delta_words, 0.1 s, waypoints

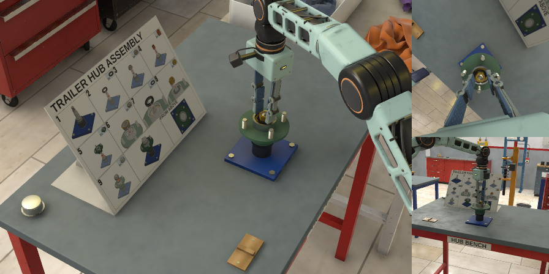R 140 925 1092, 0 100 0, -58 0 81, 34. Base. Camera 1076, 0 68 73, 100 0 0

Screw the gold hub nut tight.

R right 1 up 1 ccw 38 open 1 B500500500
